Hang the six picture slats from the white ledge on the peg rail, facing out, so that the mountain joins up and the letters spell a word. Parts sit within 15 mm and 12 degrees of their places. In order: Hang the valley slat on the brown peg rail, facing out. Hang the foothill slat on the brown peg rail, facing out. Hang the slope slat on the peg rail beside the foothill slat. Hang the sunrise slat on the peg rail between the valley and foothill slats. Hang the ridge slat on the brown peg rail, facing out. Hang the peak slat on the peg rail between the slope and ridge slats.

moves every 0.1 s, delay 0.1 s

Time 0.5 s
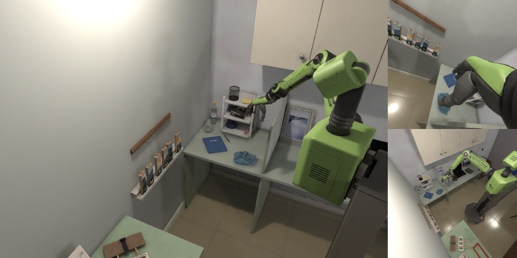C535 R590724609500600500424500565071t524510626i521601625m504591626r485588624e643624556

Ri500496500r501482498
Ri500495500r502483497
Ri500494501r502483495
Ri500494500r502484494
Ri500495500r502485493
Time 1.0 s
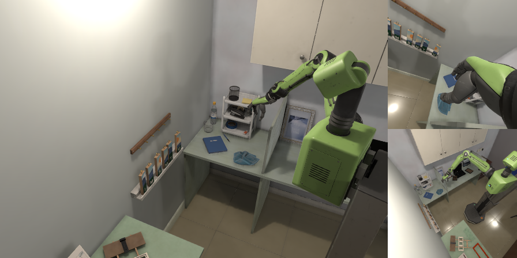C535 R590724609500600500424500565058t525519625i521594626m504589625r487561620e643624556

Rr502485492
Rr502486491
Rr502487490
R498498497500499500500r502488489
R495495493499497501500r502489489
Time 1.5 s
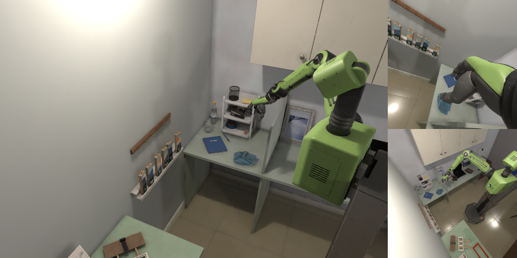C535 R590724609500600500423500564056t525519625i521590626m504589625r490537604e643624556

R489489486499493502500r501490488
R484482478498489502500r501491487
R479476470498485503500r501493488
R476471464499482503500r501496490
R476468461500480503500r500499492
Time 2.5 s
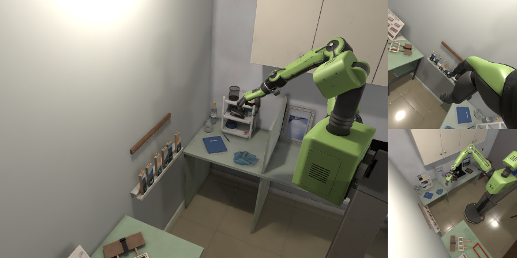C535 R571697577492600500401492513056t525519625i521590626m504589625r492524577e648608548

R490463459506480503500r500502495
R493462459508480504500r499502495
R496465462508481504500r499502496
R499469467508484503500r499502496
R501477475506488502500r500503496
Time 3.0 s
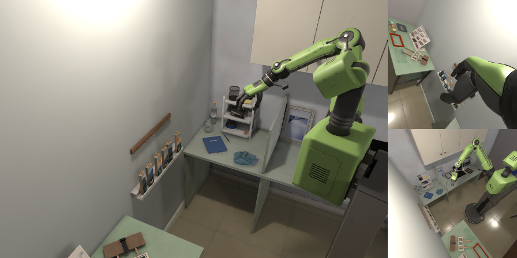C535 R567678557484598509404487476056t525519625i521590626m504589625r491527570e653596539

R500485484504492501500r500503496
R500492492502496501500r500503496e504496495
Rr500503496
Rr499503496
Rr499503497
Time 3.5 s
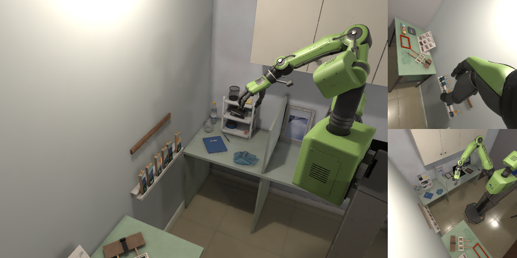C535 R567672551481597513407487466056t525519625i521590626m504589625r491532563e656591534

Rr499504497
Rr500504497 B500500498
B500500491
B500500482
B500500472
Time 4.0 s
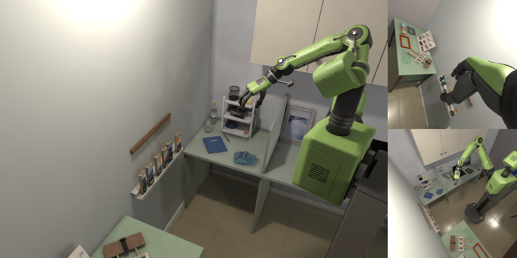C535 R568672552482597513406487468056t525519625i521590626m504589625r490538559e657592534

B500500463
B500500455
B500500448
R500500500 B500500442
B500500435
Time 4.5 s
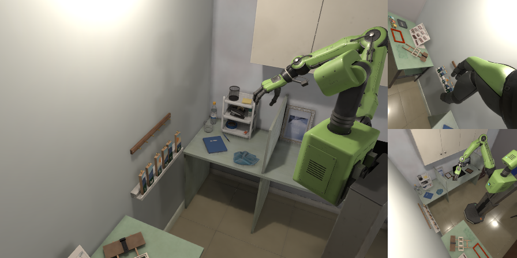C535 R588672559484597516402487482056t525519625i521590626m504589625r490538559e671592528

B500500429
B500500424
B500500421
B500500418
B500500416
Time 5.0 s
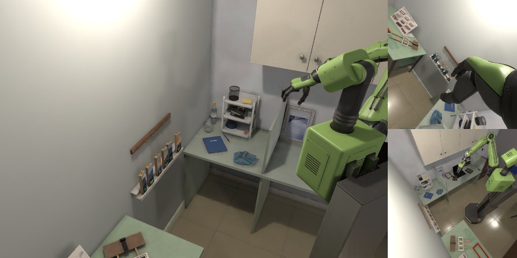C535 R624672563489597520401487509056t525519625i521590626m504589625r490538559e694592512

B500500416
B500500416
B500500417
B500500419
B500500422
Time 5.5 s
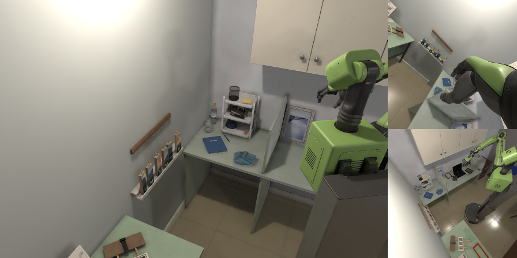C535 R664672556495597522409487539056t525519625i521590626m504589625r490538559e716592486

B500500426
B500500431
B500500438
B500500445
B500500451
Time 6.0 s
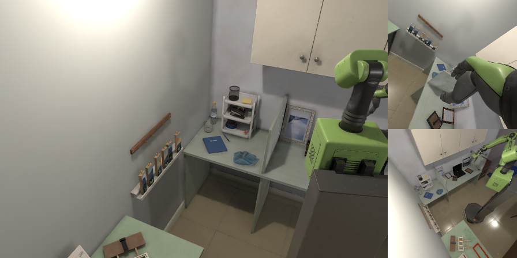C535 R694672542501597523422487561056t525519625i521590626m504589625r490538559e727592459

B500500459
B500500468
B500500477
B500500486
B501500495
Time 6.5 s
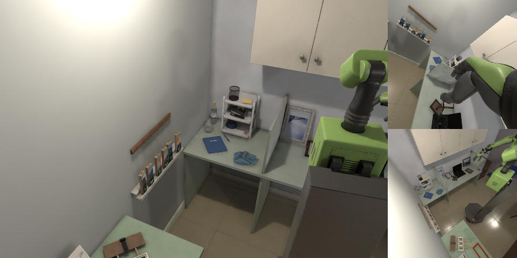C535 R707672532504597523430487570056t525519625i521590626m504589625r490538559e729592444

B508500499
R499500501 B519500500
B533500500
B545500500
B554500500
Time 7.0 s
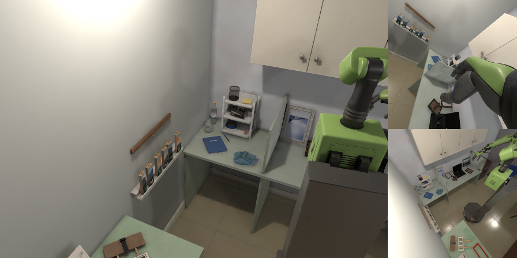C535 R710672542504597523430486570056t525519625i521590626m504589625r490538559e733592455

B561500500
B564500500
B565500499
B562500499
B557500499
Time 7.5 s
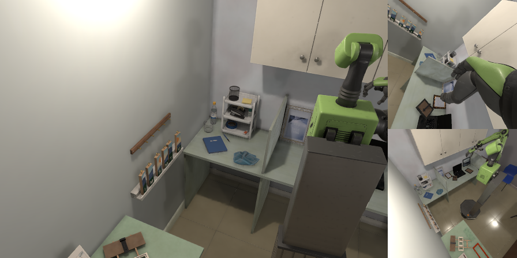C535 R719672572504597522430487570056t525519625i521590626m504589625r490538559e740592481

B549500499
B539500499
B526500500
B513500500
B503500502
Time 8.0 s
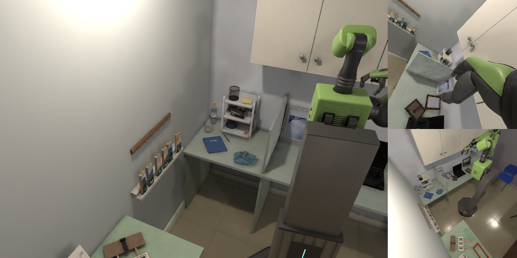C535 R725673594504597522430487571056t525519625i521590626m504589625r490538559e746592504

B499500506
B499500511
B500500517
B500500523
B500500528
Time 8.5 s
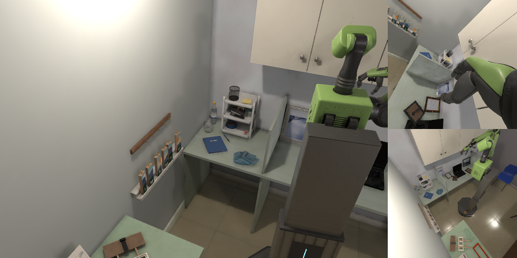C535 R721672595503597523428487568056t525519625i521590626m504589625r490538559e746592507

B500500532
B500500537
B500500542
R499500500 B500500546
B500500551
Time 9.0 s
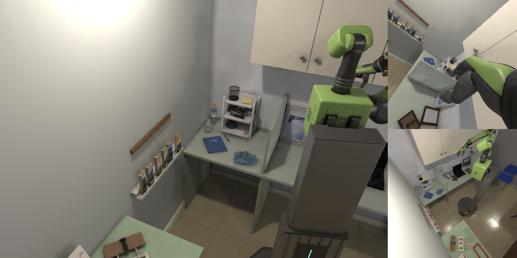C535 R707672605500597523420487558056t525519625i521590626m504589625r490538559e743592520

B500500556
B500500560
B500500563
B500500567
B500500570
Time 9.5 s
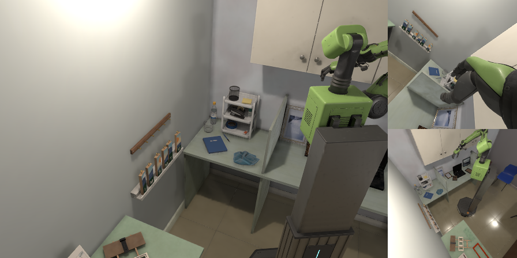C535 R681672617495597522409487539056t525519625i521590626m504589625r490538559e735592541

B500500573
B500500577
B500500579
B500500581
B500500583
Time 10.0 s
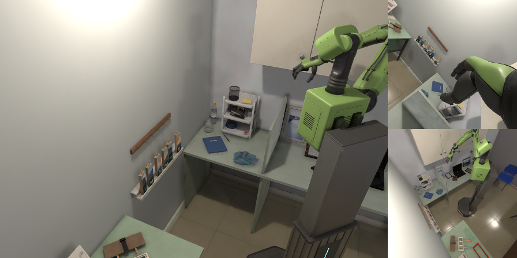C535 R645672624489597520402487513056t525519625i521590626m504589625r490538559e719592566

B500500585
B500500587
B500500588
B500500589
B500500589
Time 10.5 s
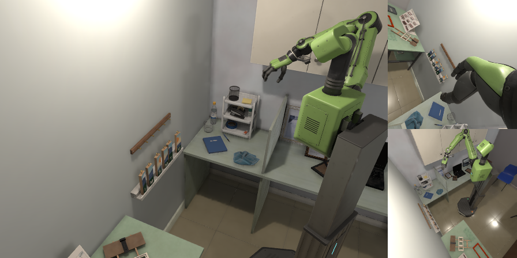C535 R603672619484597516403487481056t525519625i521590626m504589625r490538559e692592587

R500499499501499500500 B500500590
B500500589
R500500499500500500500 B500500589
B500500587
B500500586
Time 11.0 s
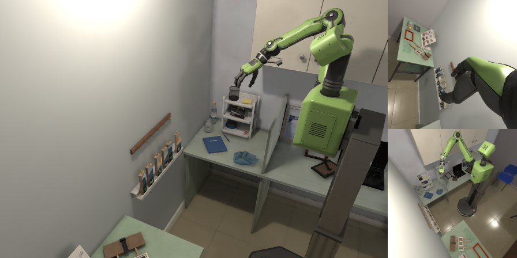C535 R564672601479597510414487450056t525519625i521590626m504589625r490538559e658592599

B500500585
B500500583
B500500581
B500500579
B500500576
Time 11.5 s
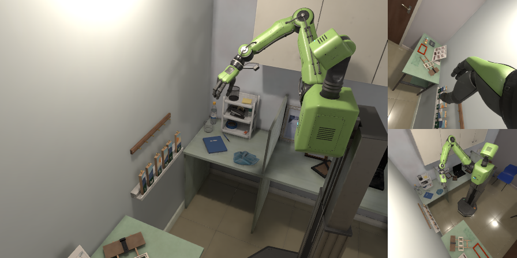C535 R535672574478597503433487427056t525519625i521590626m504589625r490538559e625592600

B500500573
B500500569
B500500566
B500500562
B500500559
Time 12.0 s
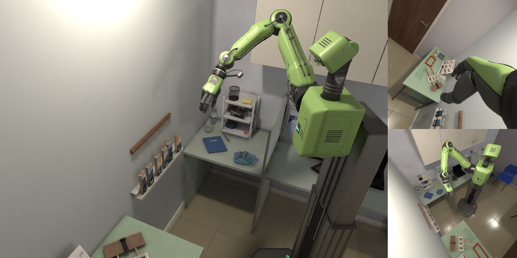C535 R516672542478597497456487411056t525519625i521590626m504589625r490538559e592592591

B500500554
B500500550
B500500545
B500500541
B500500536
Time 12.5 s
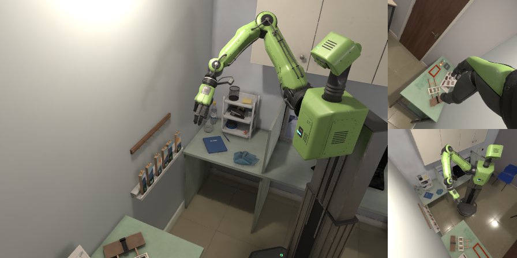C535 R510672521478597493472487405056t525519625i521590626m504589625r490538559e578592583

B500500531
B500500525
B500500520
B500500515
R499500500 B500500510
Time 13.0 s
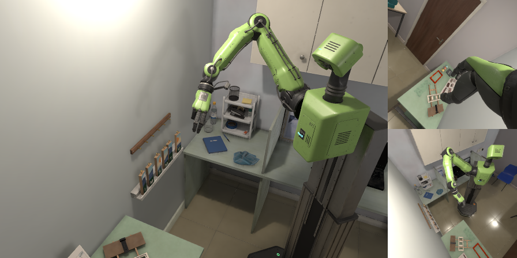C535 R508672508479597491481487403056t525519625i521590626m504589625r490538559e569592576

Re500500499 B500500505
R500499500e499498500
hold
hold
hold
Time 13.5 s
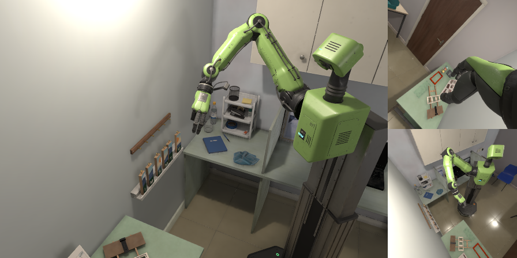C535 R507672506479597491482487402056t525519625i521590626m504589625r490538559e567591574

hold
hold
R500502500
R500506500e500506500
R500511500e500511500
R500515500e501515500
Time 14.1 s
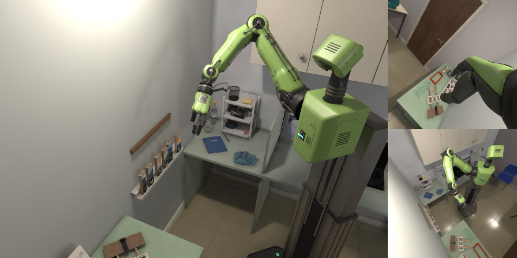C535 R507674506479597491482487402056t525519625i521590626m504589625r490538559e567593575

R500518500e500518500
R500523499e499521500
R500525499e498523500
R500524499e499523500
R500523500e500523500
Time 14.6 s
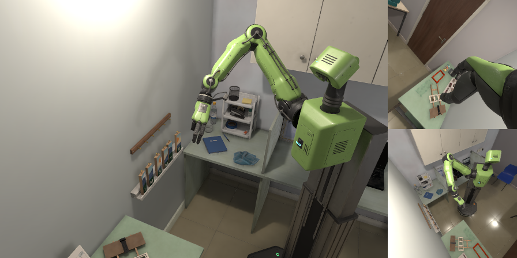C535 R507686506479597491482487402056t525519625i521590626m504589625r490538559e567603575

R500522500e500522500
R500521500e500521500
R500520499e500520500
R500521499e500521500
R500522499e500522500
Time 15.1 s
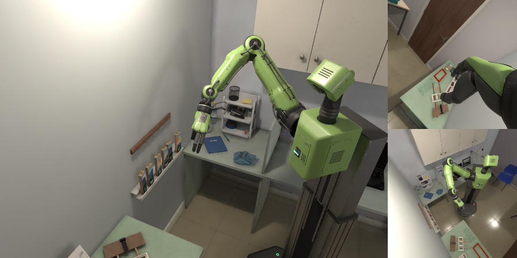C535 R507698506479597491482487402056t525519625i521590626m504589625r490538559e566617575

R500523500e500522500
R500521500e500521500
R500519500e501520500
R500520499e500520500
R500520499e500520500
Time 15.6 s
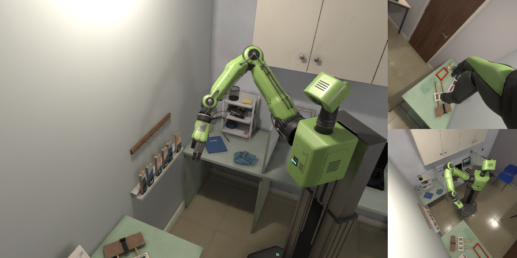C535 R507710506479597491482487402056t525519625i521590626m504589625r490538559e566628575

R500520500e500520500
R500520500e500520500
R500519500e500520500
R500520499e501520500
R500520499e501521499
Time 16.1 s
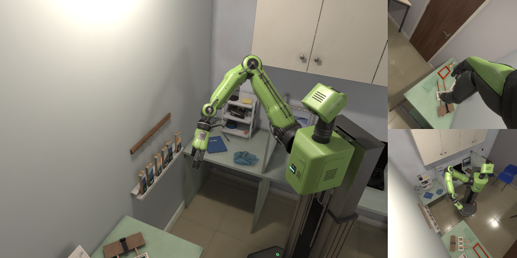C535 R507720506479597491482487402056t525519625i521590626m504589625r490538559e566639575

R500522499e500522500
R500523500e499522500
R500521500e500521500
R500520500e501521500
R500518500e502520499
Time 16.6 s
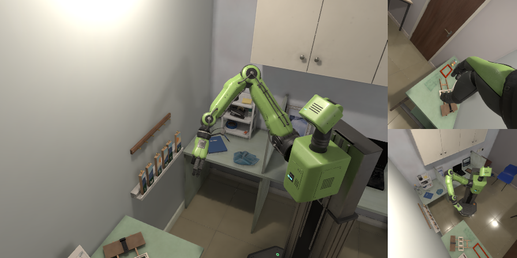C535 R507732506479597491482487402056t525519625i521590626m504589625r490538559e567650575

R500515499e503518499
R500510499e502513499
R500506500
hold
hold
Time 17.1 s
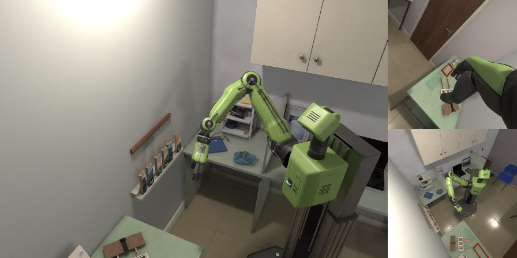C535 R507736506479597491482487402056t525519625i521590626m504589625r490538559e567656575

hold
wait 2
R500502499e500503500
R500507499e501507500
R500512500e500512500
R500516500e500516500
